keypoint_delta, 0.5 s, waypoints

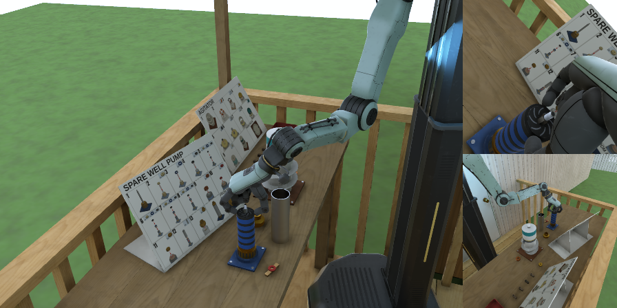R 6 821 1069, 0 100 -2, -100 0 10, 32, tips 21 21 133, 22 89 131, 8 54 76, -13 52 68. Base. Camera 994, -2 50 87, 100 4 0

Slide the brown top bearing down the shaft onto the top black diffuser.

R501480501504501500495501501t499499502i499504503m500499507r500498506 B500500500
